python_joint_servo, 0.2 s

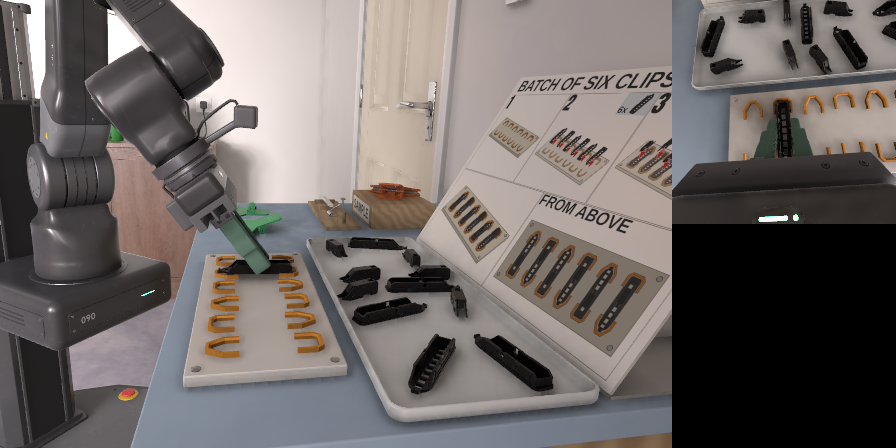R joints 19 28 92 41 47 -82, 547 -108 30, 46 35 -82, 61 -79 0, 18. Torso joints 289. Camera 867 -558 214, -42 87 -24, 89 44 4
arm.servo_j([0.336, 0.489, 1.600, 0.718, 0.824, -1.433])
arm.gripper.move(0.018)
torso.move(0.289)

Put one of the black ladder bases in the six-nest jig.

arm.servo_j([0.337, 0.495, 1.602, 0.722, 0.820, -1.441])
arm.gripper.move(0.000)
